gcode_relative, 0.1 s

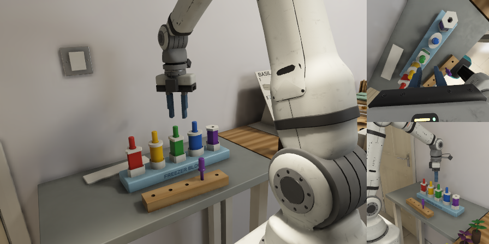R 518 -56 200, 1 0 -100, -81 -59 -1, 31. Base. Camera -94 346 409, 79 -54 -31, -58 -81 -6

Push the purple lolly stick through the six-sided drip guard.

G91 G1 X-21.2 Y2.0 Z-4.7
